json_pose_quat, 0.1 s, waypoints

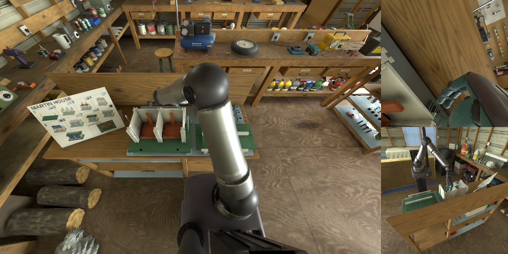R 587 232 213, 9 -39 -92, 99 9 6, 15, tips 15 32 124, 24 62 125, 7 62 126, -10 40 66, -21 39 60. Base. Head 0 56. Camera 13 156 809, 56 0 -83, 0 -100 0
{"arm": {"position": [0.587, 0.232, 0.213], "rotation": [0.169, 0.663, 0.720, -0.117], "gripper": 0.015, "thumb": [0.015, 0.032, 0.124], "index": [0.024, 0.062, 0.125], "middle": [0.007, 0.062, 0.126], "ring": [-0.010, 0.040, 0.066], "little": [-0.021, 0.039, 0.060]}, "base": [0.000, 0.000, 0.000], "head": [0.000, 0.977]}

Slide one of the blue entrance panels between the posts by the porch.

{"arm": {"position": [0.595, 0.194, 0.222], "rotation": [0.143, 0.593, 0.783, -0.121], "index": [0.024, 0.062, 0.126], "middle": [0.007, 0.063, 0.125], "ring": [-0.010, 0.040, 0.065], "little": [-0.021, 0.039, 0.059]}, "head": [-0.006, 0.978]}
